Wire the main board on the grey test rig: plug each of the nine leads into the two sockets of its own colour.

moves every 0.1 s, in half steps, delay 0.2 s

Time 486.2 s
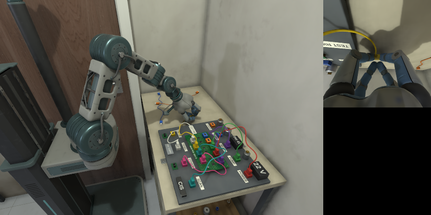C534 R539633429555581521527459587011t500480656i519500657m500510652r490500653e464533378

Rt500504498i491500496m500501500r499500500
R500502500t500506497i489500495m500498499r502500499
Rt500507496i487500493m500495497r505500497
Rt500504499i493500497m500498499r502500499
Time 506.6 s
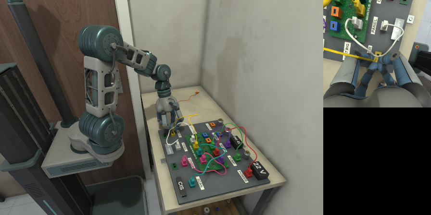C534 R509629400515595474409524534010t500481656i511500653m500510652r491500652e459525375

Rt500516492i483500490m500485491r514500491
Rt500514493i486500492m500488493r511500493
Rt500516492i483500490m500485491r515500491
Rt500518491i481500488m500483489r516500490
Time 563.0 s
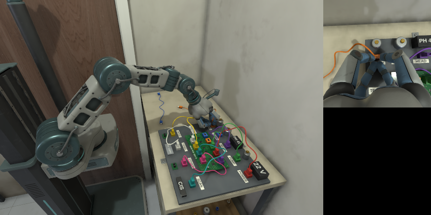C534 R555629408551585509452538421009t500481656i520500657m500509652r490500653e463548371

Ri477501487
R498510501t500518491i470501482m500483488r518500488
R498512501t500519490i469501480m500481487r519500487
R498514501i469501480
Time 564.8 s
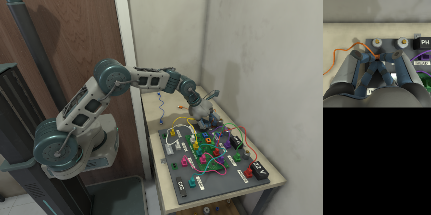C534 R556630408550586513457537418009t500481656i520500656m500509652r491500652e463549370

R498496508499520502500i474502485
R498496506499520502500i474502485m500486491r514500491
R497498503500512500500t500515492i473502484
R498498501500500500500i473502484
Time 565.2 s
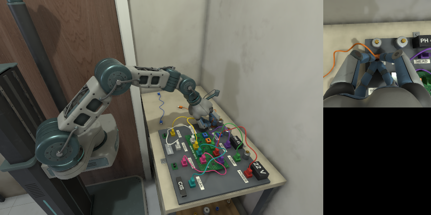C534 R556630408550586507449537422008t500482656i520500657m500509652r491500652e463549372

R498498499500490500500i473502484
R498498499500490500500i473502484
Ri473502484
Ri473503484
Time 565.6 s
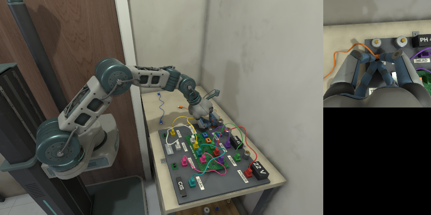C534 R556630408550586509451537421008t500482656i520500657m500509652r491500652e463549371

Ri473503484
Ri473503484
R498502501i473503484
R498508501i473503484
R498514499500498500500i473503484
R498518499i473503484
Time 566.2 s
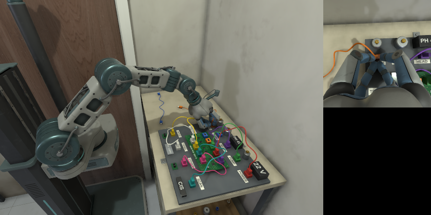C534 R556630408551586509452537421008t500482656i520500657m500509652r491500652e463549371

R498520501i473503484
R498520501499498504500t501514493i474503485
R498516501t501514493i474503485
R498510501t501514493i474503484
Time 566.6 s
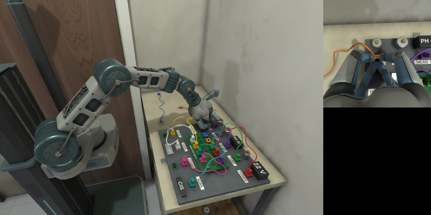C534 R556631408552585510453538420008t500482656i520500657m500509652r491500652e463549371

R498506501t500507497i486502493m500493496r507500496
Rt500501500i499500500m500499500r499500500
Rt500498500i502500500m500502500r498500500
Rt500497500i503500500m500503500r497500500
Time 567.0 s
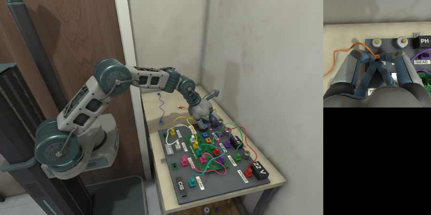C534 R555631408551586510453537420011t500480657i522500657m500510653r489500653e463549371

hold
hold
hold
hold
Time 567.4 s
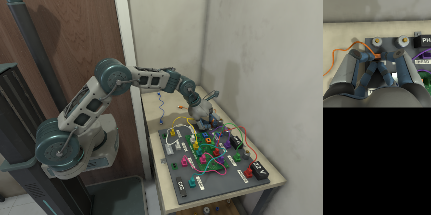C534 R555631408550586510453537420016t500478657i525500657m500513653r487500653e463549371

R496490499m500501500
R490474499i500500499
R482460497
R474454495i500500499
R469448500493490504500t500499500m500505502r494500502
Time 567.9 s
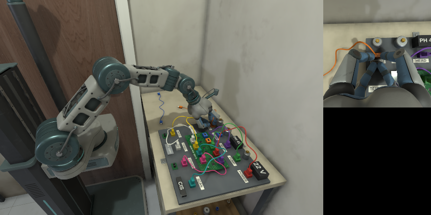C534 R553627408550586510453537420017t500478657i525500656m500514653r487500653e461546370

R459442512482470512500t500498500i500500501m500508503r491500503e482476497
R454434523472452517500i500500501m500509503r490500503e489478501
R446424531465438521500t500498501m500507503r493500503
R435426532463432523500t500496501i503500501m500507502r493500502
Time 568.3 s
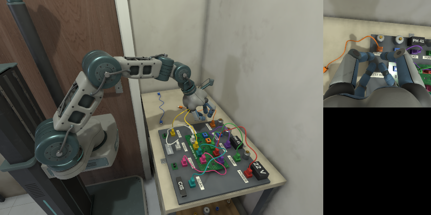C534 R543613410541591508472521406026t500476657i525500657m500521656r479500656e456541369

R424434529463436521500
R409450522465442515500
R398468524464444509500i501500500m500502500
R394488523463444506500m500501500
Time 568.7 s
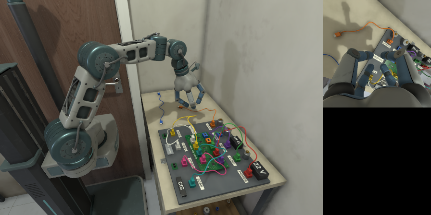C534 R526600415528596500515495401035t500472658i527500658m500527657r473500657e454534371

R394506523460444510500e486470519
R409530521458452515500e512484539
R433560519458466526500
R452580516457478534500
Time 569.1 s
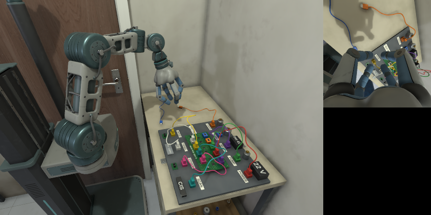C534 R506603419524596483551473418036t500472658i527500657m500527657r473500657e450529375

R465588515459486536500
R472584513464490534500
R476572512471492529500
R483550508482494520500
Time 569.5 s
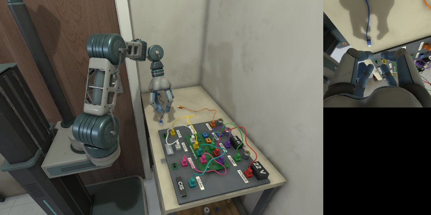C534 R499619421507592461565466432036t500472658i527500657m500527657r473500657e460535395

R493524502491496510500
hold
hold
hold
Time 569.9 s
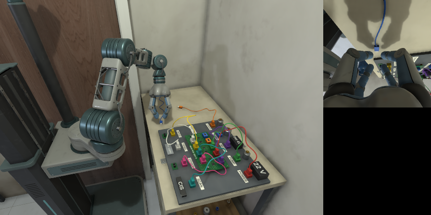C534 R496625421500588452570466437036t500472658i527500657m500527657r473500657e463539402

hold
R499514498490500499500
R497528497481502501500
R496530499481502501500
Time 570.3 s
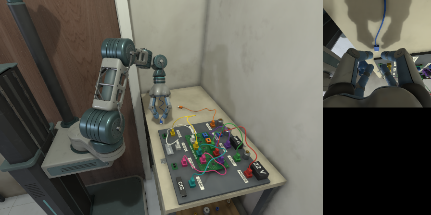C534 R496627421500586449570463439036t500472658i527500657m500527657r473500657e464540404

R499524498489500501500
R499520496
R500520500498500499500t500505500i495500500m500495500r505500500
R499516502
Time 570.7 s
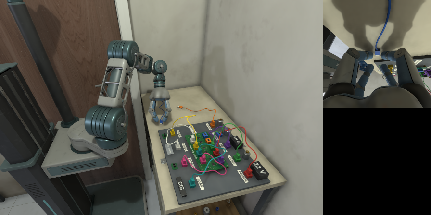C534 R496632420499582442570459441036t500472658i527500657m500527657r473500657e466544411

R500510500t500505500i495500500
R501508498t500499500i499500500m500499500r501500500
R501508496t500501499i497500498m500497498r503500498
R501510498
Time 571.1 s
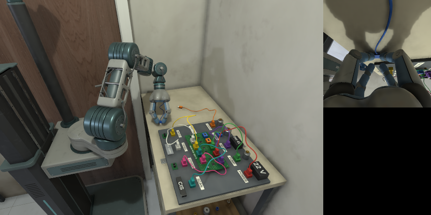C534 R496633421499582442569459441025t500479657i521500657m500523657r477500657e466545411

Ri498500499
R502508499i499500500
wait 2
R502506499
R502504499
R502502499
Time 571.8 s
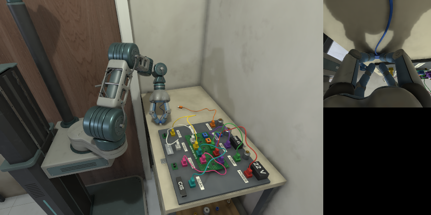C534 R495634421499582442570459441022t500479656i521500656m500520655r480500655e466545411

R502500499
R502498499
R501496498
R501492498
R500486500
R500484500
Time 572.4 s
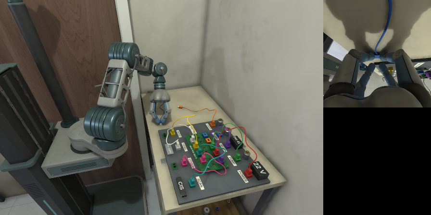C534 R496633420499582442570459441023t500478656i522500656m500520655r480500655e466545411

R500482500
R498482499
R500488500
hold
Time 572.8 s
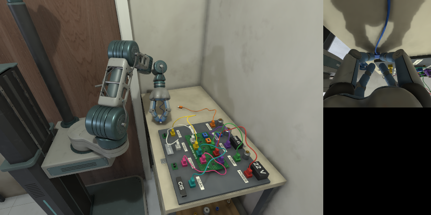C534 R496629420499582442569459441023t500478656i522500656m500520655r480500655e465542411

hold
hold
R520486495505476505500
R542472491510452509500
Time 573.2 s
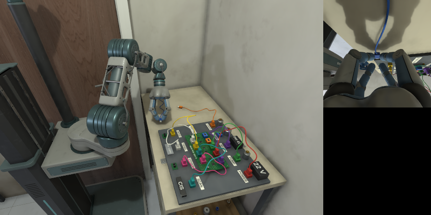C534 R496628420499582442569459441023t500478656i522500656m500520655r480500655e466542411

R555468488511440511500
R557470489509438511500
R557478489506436510500
R555488488502436507500
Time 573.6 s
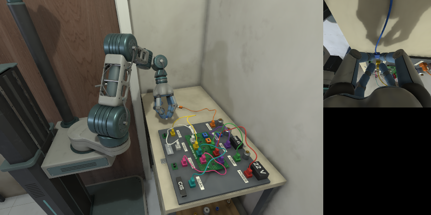C534 R506623419513586451590469470023t500478656i522500656m500520655r480500655e465535403

R555496490499434504500
R556498493497434503500
R554500494494434500500
R554500494492436500500
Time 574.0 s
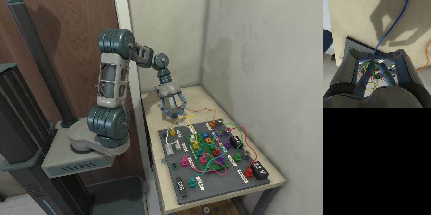C534 R519621417531587461595473515023t500478656i522500656m500520655r480500655e464531396

R551502495488436497500
R552506494485436496500
R549514495481438493500
R549520495479440492500
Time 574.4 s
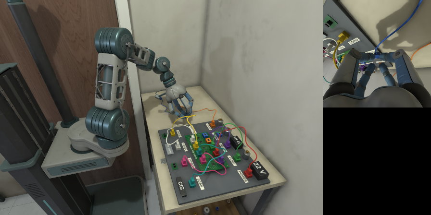C534 R530622417547584473577476559023t500478656i522500656m500520655r480500655e464529391

R545526496478442490500e500514492
R538528496480448490500e504516495
R524526496487468494500e508510502
R509526498
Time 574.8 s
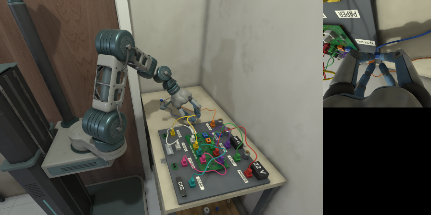C534 R541627416563576484542484589023t500478656i522500656m500520655r480500655e465531390

R502524501
R498516499
R498510499
hold
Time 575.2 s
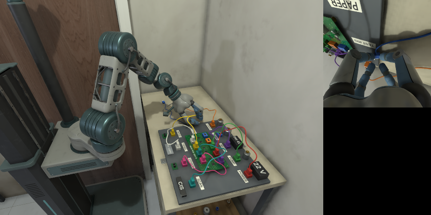C534 R542631416563576485540485590023t500478656i521500656m500520655r480500655e466533391

hold
hold
R496508505502496492500i500499500m500499500r501500500
R496512507504494485500t500502499i499499500m500498500r502500500
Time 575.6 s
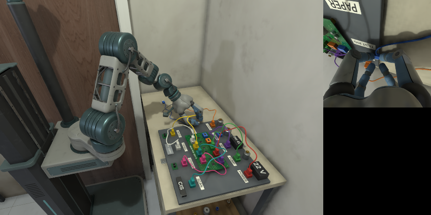C534 R542631416563576485540485590024t500478657i520500656m500520655r480500655e466533392

R495514505504492478500t500503499i498500499
R495516505504492478500
R495518505504494487500i499500500
R496522505
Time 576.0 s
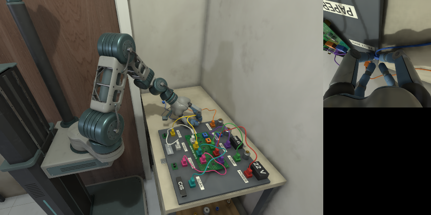C534 R541632416575565490532477592022t500477656i519500655m500518655r481500655e464534394

R499520504502498501500
R498516506
R501508504
R501500504
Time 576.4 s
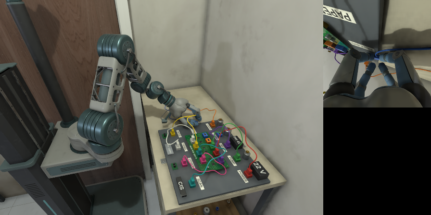C534 R541632416576564491531476592021t500478656i519500655m500518655r482500655e464535395

R499490504
R499482502
R501476498t500502500m500501500r499500500
R501480498t500501500i498500499
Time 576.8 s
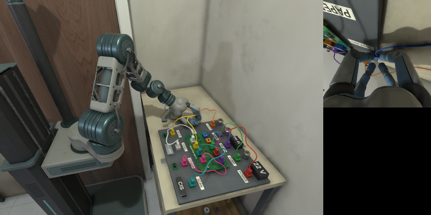C534 R541630417576565492531476592021t500478656i521500656m500518655r482500655e463534393

R501488498
Rm500501500r499500500
hold
hold
